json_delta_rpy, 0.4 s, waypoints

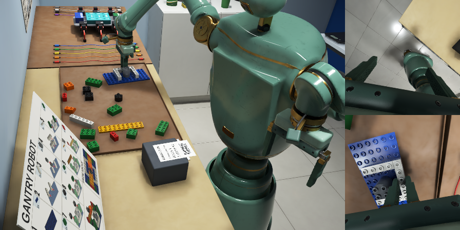R 273 -576 853, 2 -1 -100, -18 -98 1, 15. L 360 356 1058, 0 0 -100, 9 -100 0, 110. Base. Camera 943 635 1563, -52 -64 -57, -81 58 9

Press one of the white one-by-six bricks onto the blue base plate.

{"right": {"position": {"x": 0.3, "y": -0.9, "z": -0.3}, "grip": 0.27}, "left": {"position": {"x": 0.1, "y": -0.1, "z": -0.1}}}
